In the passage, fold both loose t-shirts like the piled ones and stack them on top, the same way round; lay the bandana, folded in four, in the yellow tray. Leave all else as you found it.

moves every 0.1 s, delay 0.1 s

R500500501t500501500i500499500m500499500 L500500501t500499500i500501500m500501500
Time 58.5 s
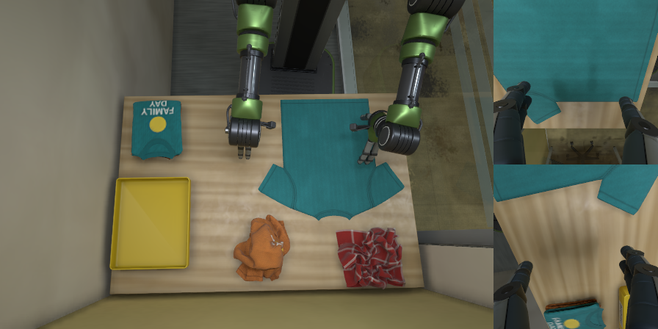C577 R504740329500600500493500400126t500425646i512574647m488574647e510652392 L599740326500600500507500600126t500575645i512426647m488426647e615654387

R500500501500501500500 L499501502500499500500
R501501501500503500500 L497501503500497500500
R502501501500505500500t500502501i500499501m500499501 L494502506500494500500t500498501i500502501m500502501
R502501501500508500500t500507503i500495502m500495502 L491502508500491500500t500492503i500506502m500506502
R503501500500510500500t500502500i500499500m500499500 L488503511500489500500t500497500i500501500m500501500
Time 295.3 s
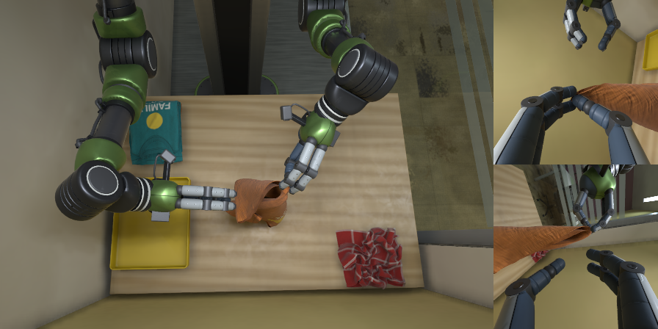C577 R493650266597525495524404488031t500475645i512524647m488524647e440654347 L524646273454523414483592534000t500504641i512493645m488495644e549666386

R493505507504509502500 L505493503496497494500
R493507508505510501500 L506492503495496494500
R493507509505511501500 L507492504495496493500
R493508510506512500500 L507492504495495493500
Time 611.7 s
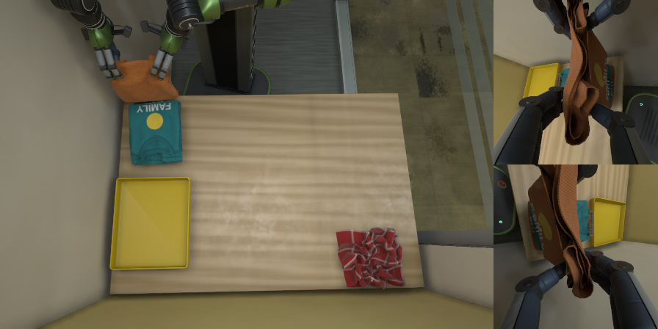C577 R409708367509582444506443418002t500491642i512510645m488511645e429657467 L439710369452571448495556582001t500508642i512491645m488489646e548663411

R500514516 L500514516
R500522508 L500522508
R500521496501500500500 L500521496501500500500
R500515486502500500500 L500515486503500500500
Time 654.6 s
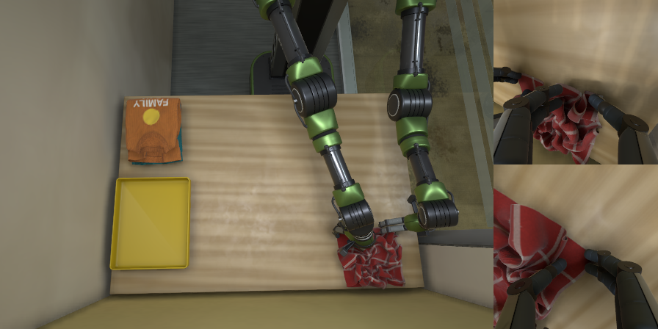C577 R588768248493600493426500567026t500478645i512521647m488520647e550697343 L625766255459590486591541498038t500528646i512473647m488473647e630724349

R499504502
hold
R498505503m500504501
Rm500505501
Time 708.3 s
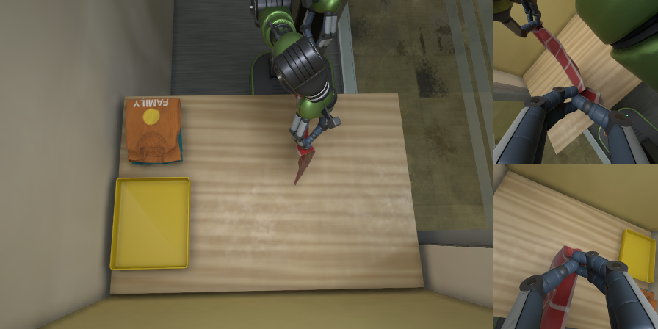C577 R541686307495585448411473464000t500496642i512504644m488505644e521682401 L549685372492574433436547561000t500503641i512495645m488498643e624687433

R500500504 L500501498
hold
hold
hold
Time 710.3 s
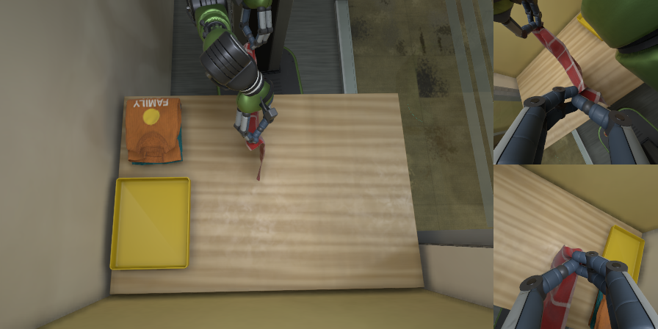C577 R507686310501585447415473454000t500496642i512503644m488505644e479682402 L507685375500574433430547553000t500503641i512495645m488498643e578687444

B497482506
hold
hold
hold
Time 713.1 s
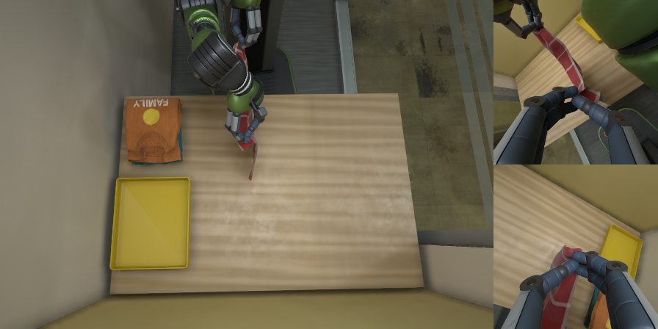C577 R503686310502585447416473453000t500496642i512503644m488505644e471682401 L502685375501574433429547552000t500503641i512495645m488498643e569687445

hold
hold
hold
hold
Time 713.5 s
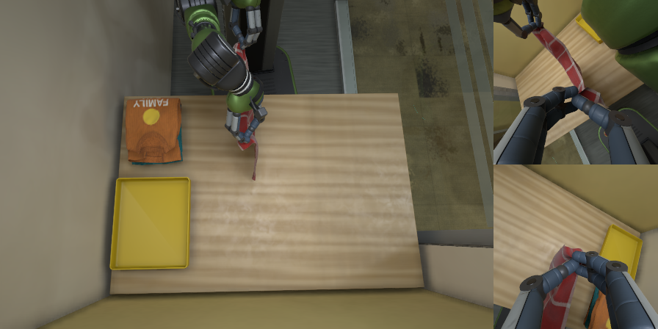C577 R503686310502585447416473453000t500496642i512503644m488505644e471682401 L502685375501574433429547552000t500503641i512495645m488498643e569687445

hold
hold
hold
hold
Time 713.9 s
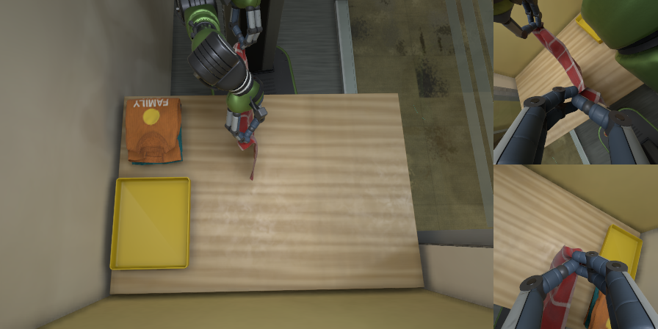C577 R503686310502585447416473453000t500496642i512503644m488505644e471682401 L502685375501574433429547552000t500503641i512495645m488498643e569687445

hold
hold
hold
hold
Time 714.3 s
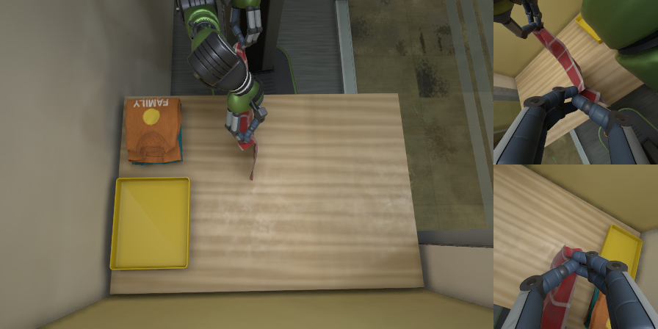C577 R503686310502585447416473453000t500496642i512503644m488505644e471682401 L502685375501574433429547552000t500503641i512495645m488498643e569687445

hold
hold
hold
hold
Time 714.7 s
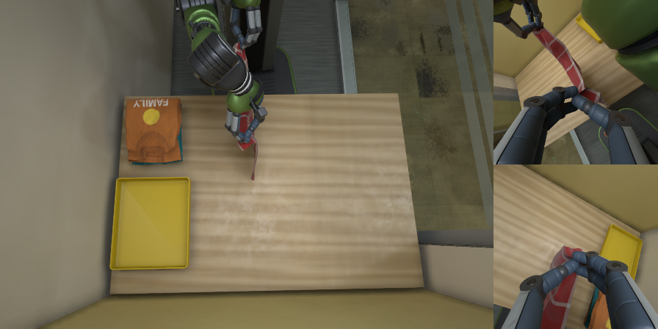C577 R503686310502585447416473453000t500496642i512503644m488505644e471682401 L502685375501574433429547552000t500503641i512495645m488498643e569687445

hold
hold
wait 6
R498503503 L501503503
R497506505 L502506505
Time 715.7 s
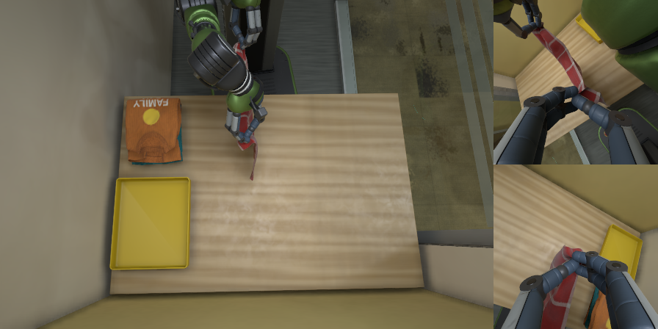C577 R503686310502585447416473453000t500496642i512503644m488505644e471682401 L502685375501574433429547552000t500503641i512495645m488498643e569687445

R496510507501501501500 L505510507501500500500
R497512508502501501500 L507513508
R500514506504500501500 L511515507502500500500
R505516503506500500500 L514516504503500500500
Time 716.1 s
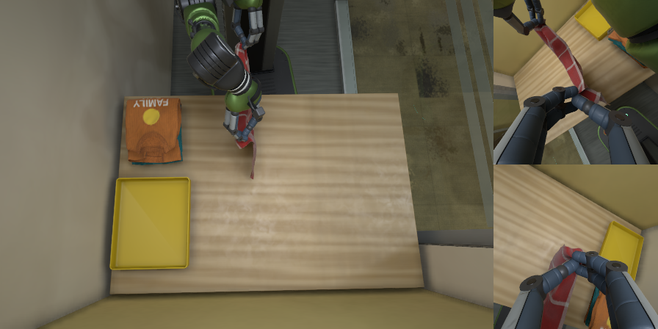C577 R502690313501586449416473453000t500496642i512503644m488505644e470683404 L504688377501575434429547552000t500503641i512495645m488498643e572687447

R512517501508500500500 L516517502504499500500
R518517500509500500500 L518517501505500500500
R520516500509500500500 L518516500505500500500
R521515500509500500500 L518516501505500500500
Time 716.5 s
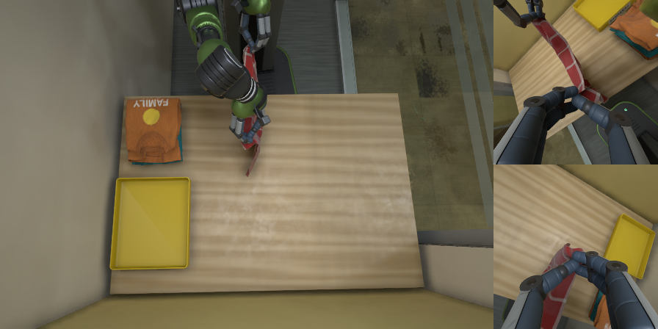C577 R506695313501591458416477451000t500496641i512504644m488505644e471682402 L510694377501578438429544554000t500503641i512495645m488498643e577687451

R520514501508500500500 L518515501504500500500
R520514501508500500500 L518515501504500500500
R519514501508500500500i500489494 L517514500504500500500
R520514500507500500500 L517514501504500500500
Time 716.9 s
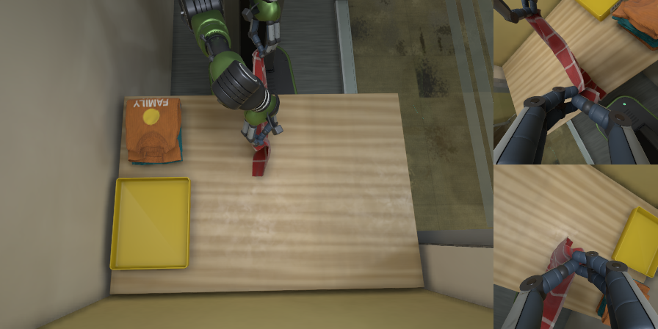C577 R514701313500595468416482449000t500496641i512504644m488505644e474681398 L517699377501582442428541557000t500503641i512495645m488498643e580686456

R520514500507500500500 L517515501504500500500
R519515500507500500500 L517515501504500500500
R519515500507500500500 L518515501504500499500
R519515500506500499500t500514493 L518515500504500499500
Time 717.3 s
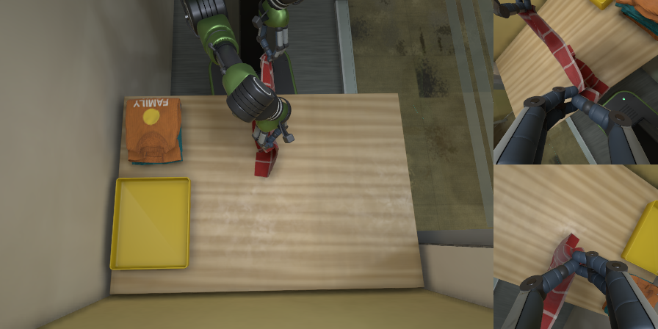C577 R521706313500597476416487447000t500496641i512504644m488505644e477679394 L523704378500585447428538559000t500503641i512495645m488498643e582686460

R519515500506500499500 L517515500503500500500
R519515501506500500500 L517516501503499500500
R519515501505499500500i500488494 L517516501503499500500
R519515501505500500500 L518515501504500500500
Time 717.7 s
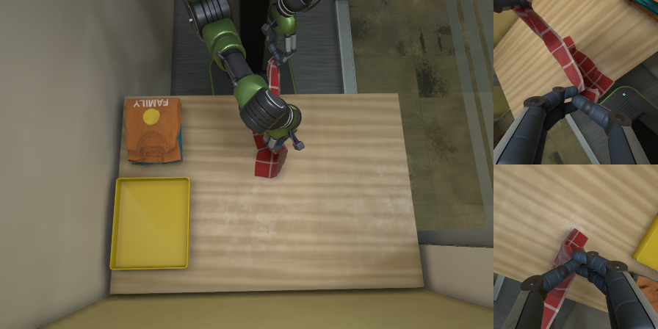C577 R529712313500599485416492446000t500497641i512504645m488505645e481676389 L530710378501587451428535560000t500503641i512495645m488498643e583685465

R519514501504500500500 L518514501504500500500
R519514500504500500500m500486494 L518514501504500500500
R519514500504500499500 L518514501504500500500
R520514500503500499500 L518514500504500499500
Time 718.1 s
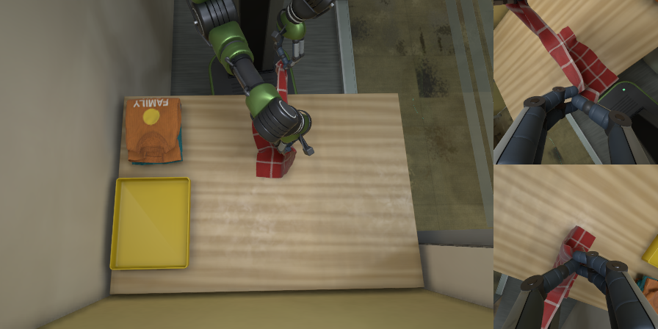C577 R535716313499599490416494446000t500497641i512504645m488505645e484674387 L536715378500589455428532562000t500503641i512495645m488498643e582685467

R520514501503500500500t500514492m500486493 L518514500504500499500
R520513501502500500500 L518514501504500500500
R520512501502500500500i500487493 L519513501503500500500
R521512501 L519512501503500500500
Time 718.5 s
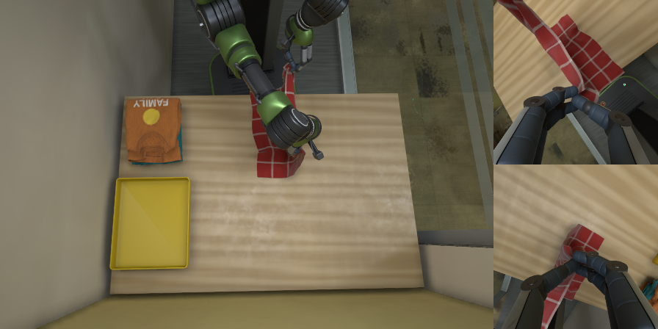C577 R542721313500600494416496446000t500497641i512504645m488505645e487671384 L542720378500591459428529564000t500503641i512495645m488498643e580684469

R521511501502500500500 L519512501
R521511501 L519511501502500500500
R522510501 L520511501502500499500
R521510501501500499500 L520510501502499499500
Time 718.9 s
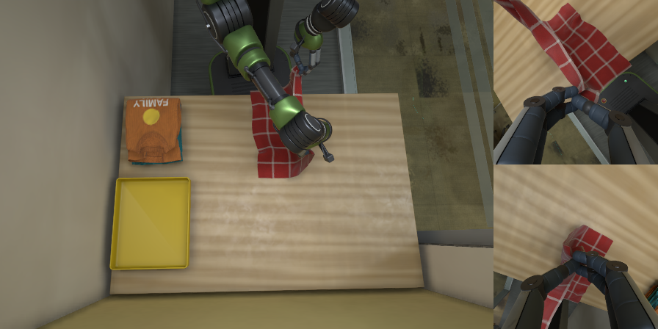C577 R551726313499600496416497446000t500497641i512504645m488505645e493667381 L550724378500593462429527565000t500503641i512495645m488498643e577684471

R520508501 L518509501
R517507501 L516507501501500500500
R514505501 L513506501
R510504501 L509504501
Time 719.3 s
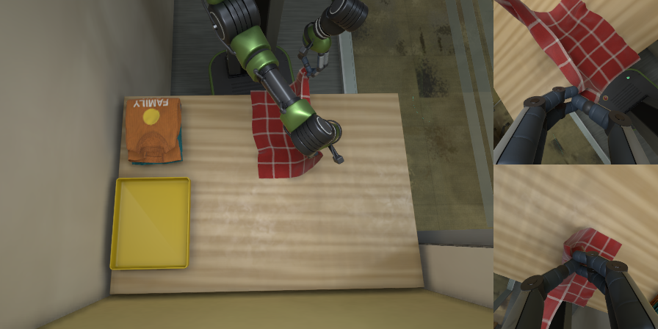C577 R557728313500600497416498446000t500497641i512504645m488505645e496665379 L556726378500593464428526565000t500503641i512495645m488498643e575684472

R506503501 L505503501
hold
hold
hold
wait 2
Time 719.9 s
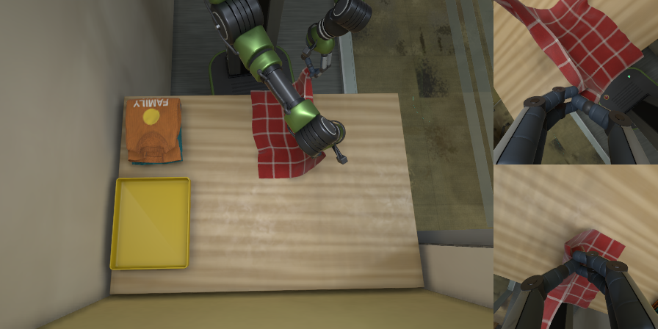C577 R559729314500600497416498446000t500497641i512504645m488505645e498663378 L558727378501593464428526565000t500503641i512495645m488498643e574684472

hold
L501501500
L502501500
L504501500
R500501501 L505501500501499500500
L506502500
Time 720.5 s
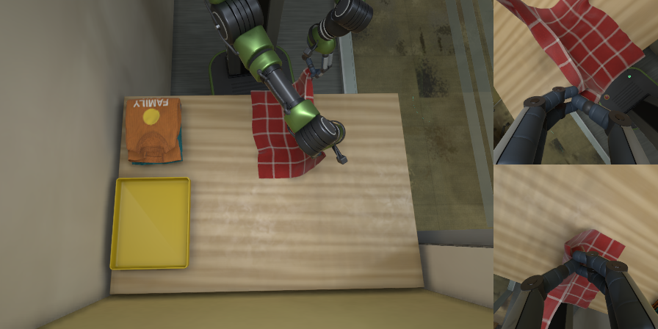C577 R559729314500600497416498446000t500497641i512504645m488505645e498664378 L559727378501593464428526565000t500503641i512495645m488498643e574684472

R500502501 L507502500
L507502501
R500502501 L507502501
L505502501
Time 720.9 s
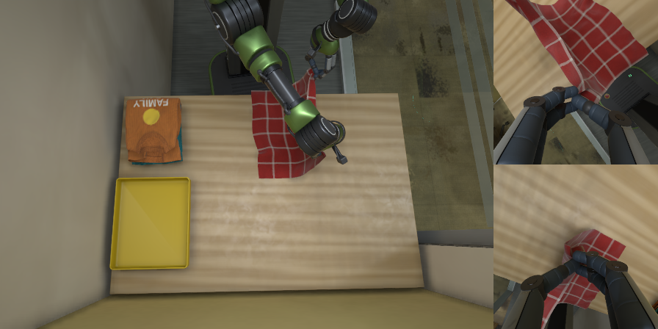C577 R559729314500600497416498446000t500497641i512504645m488505645e498663378 L562728378501594465428525565000t500503641i512495645m488498643e573684471

L504501500
R500501501
hold
hold
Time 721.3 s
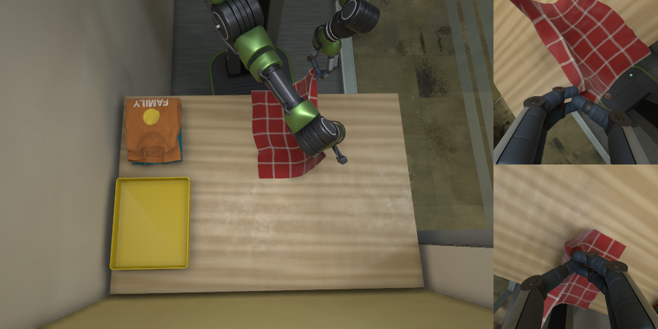C577 R559730314500600497416498446000t500497641i512504645m488505645e498663378 L563728377501594465428525565000t500503641i512495645m488498643e572684471

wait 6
R499502500 L497502501
R498504500 L495504501500501500500
R497506499 L491506501
R496508499500499500500 L489508500501501500500
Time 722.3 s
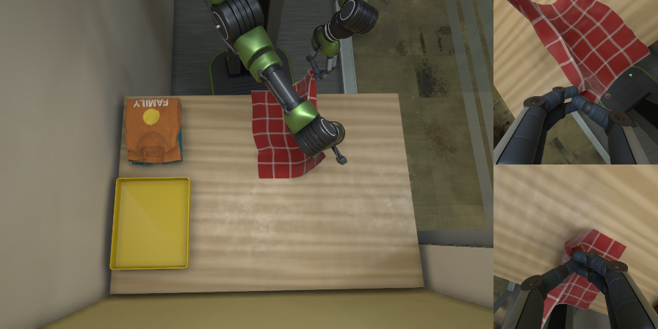C577 R559730313500600497416498446000t500497641i512504645m488505645e498663378 L562729377501594465428525565000t500503641i512495645m488498643e572684471

R494509499 L486510499
R492510499 L484511499501500500500
R489511499 L483511499501500500500
R487511499 L483511499502500500500
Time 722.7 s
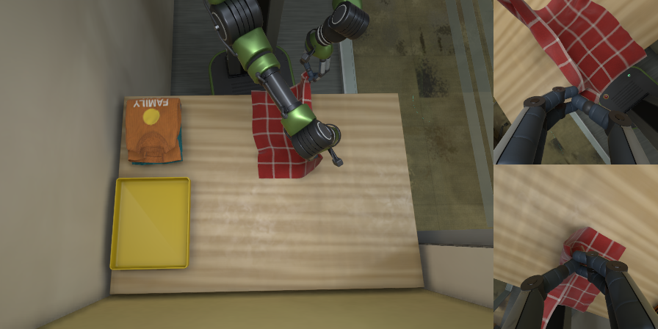C577 R557734313500600497416498445000t500497641i512504645m488505645e497663377 L557732377501594466429524566000t500503641i512495645m488498643e574684470

R486512499 L483511498502500501500
R486512498 L483512498502500501500
R486512499 L483512499502500500500
R486512499501500500500 L483512499503500500500
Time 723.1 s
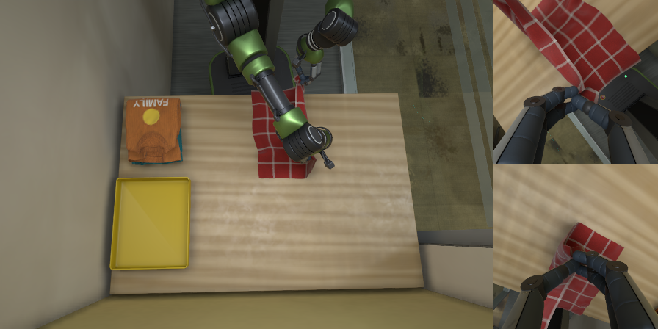C577 R552738312500600497416498445000t500497641i512504645m488505645e495664377 L551736376500595468428522566000t500503641i512495645m488498643e575685468

R485512499 L483512499503500500500
R485512499 L484513499503500500500
R485513500501500500500 L484513499503500500500
R485514500 L484514500503500501500
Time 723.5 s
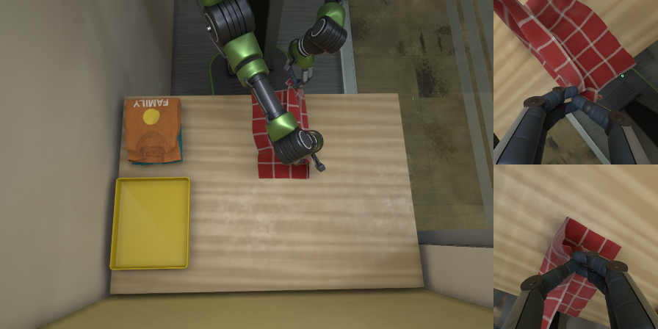C577 R547742311500600498416499445000t500497641i512504645m488505645e493665377 L545740375501596472428520567000t500503641i512495645m488498643e576686464

R485514500501500500500 L485514500502500501500
R486514500 L485514500502500500500
R486514500501500500500 L485514500502500500500
R486514500 L485514500503500500500
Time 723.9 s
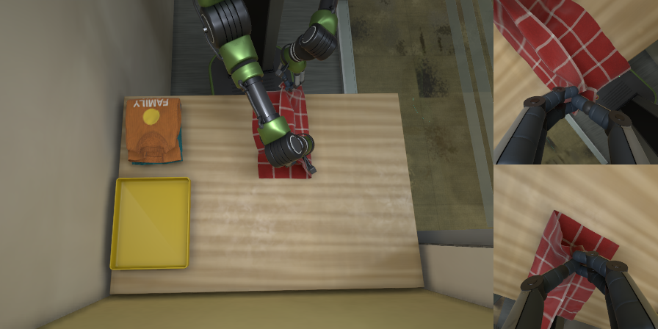C577 R542747311500600499416500445000t500497641i512504645m488505645e491665376 L540745375501597475428518567000t500503641i512495645m488498643e576686460

R486514499 L485514500503500501500
R486514499 L485514500503500501500
R486513500 L485515500503500500500
R487513500 L486515500
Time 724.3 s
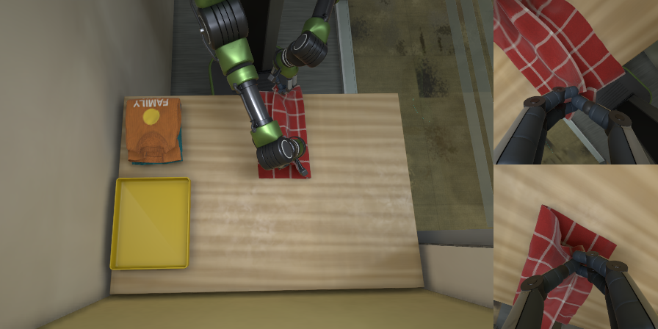C577 R537752311500600500416500445000t500497641i512504645m488505645e489664374 L535750375500598479428515568000t500503641i512495645m488498643e576687456

R488513500 L487514500502500500500
R489511500 L489512500502500500500
R492509501 L491509500
R494507501 L493507501
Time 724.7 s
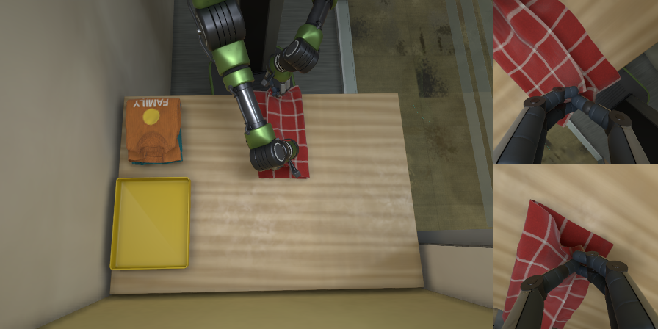C577 R532756310500600500416500445000t500497641i512504645m488505645e488664373 L530755374501598482428513568000t500503641i512495645m488498643e574687452

L496504501501500501500
hold
hold
hold
